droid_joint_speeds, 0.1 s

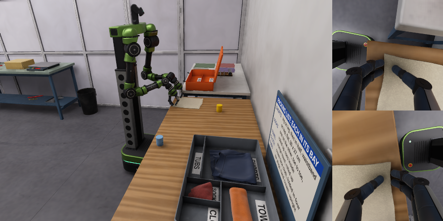R joints -41 -16 119 -29 -70 -135, 373 -43 18, 6 2 -100, -100 4 -6, 15, tips 0 -17 146, 12 16 147, -12 14 147. L joints -24 -23 124 -25 -65 -149, 373 152 18, 4 7 -100, 99 10 5, 17, tips 0 18 145, 12 -16 147, -12 -17 146. Torso joints 628. Base. Camera 912 -1882 849, -29 86 -42, 95 30 -5

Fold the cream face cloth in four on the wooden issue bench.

[0.04, 0.03, -0.03, 0.02, 0.01, -0.04, 0.96, 0.000, 0.015, 0.000, 0.000, -0.014, 0.001, 0.000, -0.019, 0.001, 0.03, 0.04, -0.03, 0.02, 0.00, -0.04, 0.93, 0.000, -0.013, -0.001, 0.000, 0.016, 0.001, 0.000, 0.019, 0.000, 0.000, 0.000, 0.000, 0.00]
